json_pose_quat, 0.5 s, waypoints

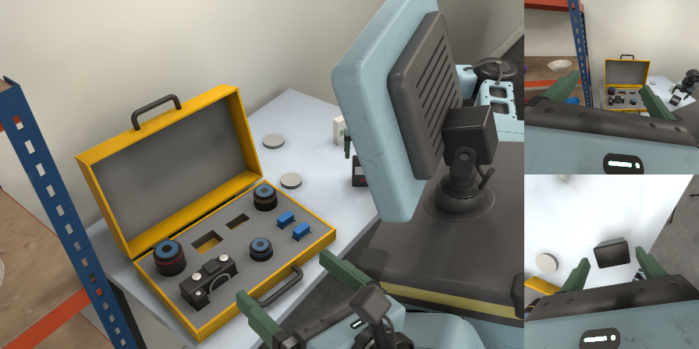R 342 -416 104, 8 -18 -98, -92 -39 0, 82. L 178 300 488, 91 -40 -9, -41 -90 -17, 110. Base. Camera -10 612 961, 42 -63 -65, -87 -49 -8
{"right": {"position": [0.342, -0.416, 0.104], "rotation": [0.052, 0.830, -0.549, 0.083], "gripper": 0.082}, "left": {"position": [0.178, 0.300, 0.488], "rotation": [0.081, 0.708, -0.212, 0.669], "gripper": 0.110}, "base": [0.000, 0.000, 0.000]}

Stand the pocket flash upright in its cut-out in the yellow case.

{"right": {"position": [0.342, -0.416, 0.070], "rotation": [0.052, 0.831, -0.547, 0.083], "gripper": 0.076}, "left": {"position": [0.177, 0.299, 0.488], "rotation": [0.082, 0.710, -0.212, 0.667]}}
